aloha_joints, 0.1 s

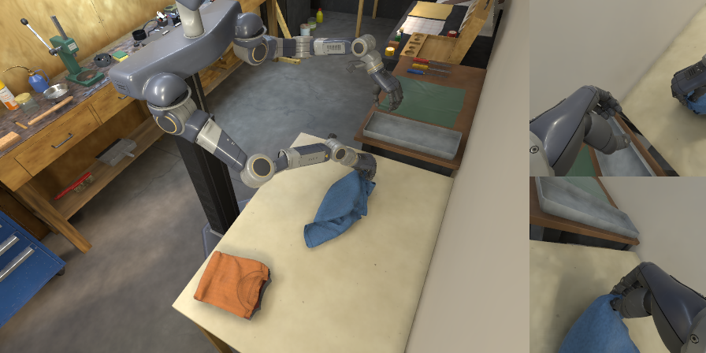R joints -11 57 -76 44 44 -31 19, 577 179 878, 10 10 -99, 70 70 14, 0, tips 15 40 125, 22 54 126, 3 51 127, -12 47 121, -28 49 109. L joints 70 69 -72 86 76 -61 -12, 567 350 1081, 13 -5 -99, -93 34 -14, 42, tips 15 -18 124, 21 -75 125, 4 -76 125, -13 -76 122, -27 -78 109. Torso joints 678. Base. Camera 759 -703 1859, -40 53 -75, 85 51 -10
[1.226, 1.201, -1.252, 1.507, 1.320, -1.069, -0.208, 0.44, 0.015, -0.018, 0.124, 0.021, -0.075, 0.125, 0.004, -0.076, 0.125, -0.013, -0.076, 0.122, -0.027, -0.078, 0.109, -0.187, 1.002, -1.332, 0.767, 0.770, -0.549, 0.328, 0.00, 0.015, 0.040, 0.125, 0.022, 0.054, 0.126, 0.003, 0.051, 0.127, -0.012, 0.047, 0.121, -0.028, 0.049, 0.109, 0.678, 0.000, 0.000, 0.000]

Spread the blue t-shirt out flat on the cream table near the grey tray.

[1.226, 1.201, -1.252, 1.507, 1.321, -1.069, -0.208, 0.44, 0.015, -0.018, 0.124, 0.021, -0.075, 0.125, 0.004, -0.076, 0.125, -0.013, -0.076, 0.122, -0.027, -0.078, 0.109, -0.208, 1.009, -1.328, 0.744, 0.784, -0.556, 0.319, 0.00, 0.017, 0.044, 0.120, 0.021, 0.057, 0.124, 0.004, 0.060, 0.125, -0.013, 0.065, 0.124, -0.030, 0.066, 0.110, 0.678, 0.000, 0.000, 0.000]
